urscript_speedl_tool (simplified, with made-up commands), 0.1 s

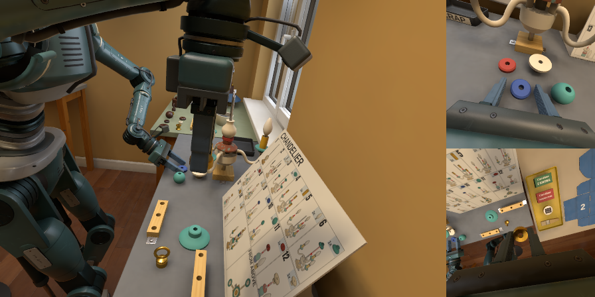R -10 138 270, -1 100 0, -6 0 -100, 29. L -104 468 798, 84 55 2, 2 1 -100, 57. Base. Camera 483, 5 42 91, 99 -12 0

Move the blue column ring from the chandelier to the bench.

right: speedl(in_tool([0.000, 0.000, 0.000, 0.00, 0.00, 0.00]), a=5)
right: rq_move(255)
left: speedl(in_tool([0.000, 0.000, 0.000, 0.00, 0.00, 0.00]), a=5)
left: rq_move(100)
set_base([0.000, 0.000, 0.00])
